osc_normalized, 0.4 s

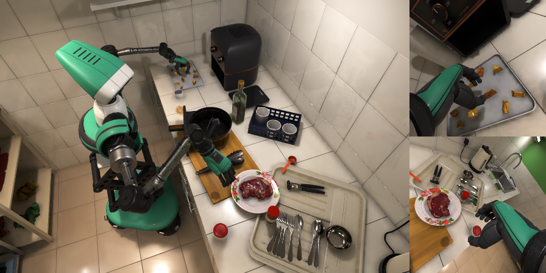R 391 -532 263, -1 0 -100, 55 -84 0, 54, tips 15 12 124, 21 81 126, 4 81 126, -12 82 122, -27 84 109. L 519 400 64, -1 -1 -100, -100 0 1, 33, tips 15 -23 124, 23 -71 125, 6 -71 125, -10 -40 66, -22 -39 60. Base. Camera 170 -998 1123, 20 60 -77, 93 -36 -4

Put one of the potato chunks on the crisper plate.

[0.000, 0.000, 0.000, 0.000, 0.000, 0.000, -0.13, 0.000, 0.000, 0.000, 0.000, 0.000, 0.000, 0.000, 0.000, 0.000, 0.000, 0.000, 0.000, 0.000, 0.000, 0.000, -0.015, -0.043, -0.256, 0.000, 0.000, 0.000, 0.29, 0.000, 0.000, 0.000, 0.000, 0.000, 0.000, 0.000, 0.000, 0.000, 0.000, 0.000, 0.000, 0.000, 0.000, 0.000, 0.000, 0.000, 0.000]
